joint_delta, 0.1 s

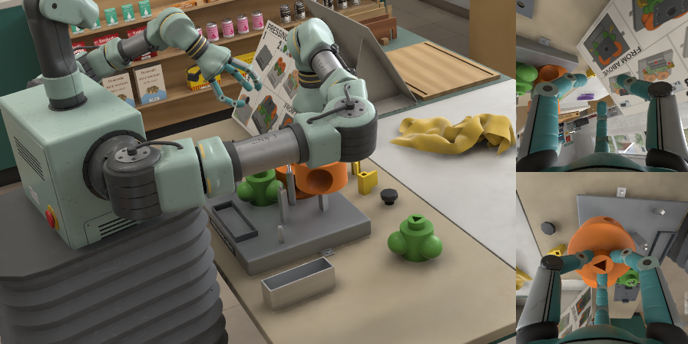R joints 90 21 -76 93 -136 130 63, 505 -66 194, -1 1 -100, -80 60 1, 28, tips 0 -22 145, 18 12 145, -20 12 145. L joints 63 63 -47 115 -127 85 82, 547 280 210, 53 -37 -76, 51 86 -6, 51, tips 0 33 146, 29 -17 147, -29 -17 147. Torso joints 355. Base. Camera -327 -1272 950, 43 77 -48, 83 -54 -12

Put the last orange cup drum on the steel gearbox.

R480503498508491486510486t500530482i463478470m537478471 L500500500500500500500501t500500500i500500500m500500500 B500500500
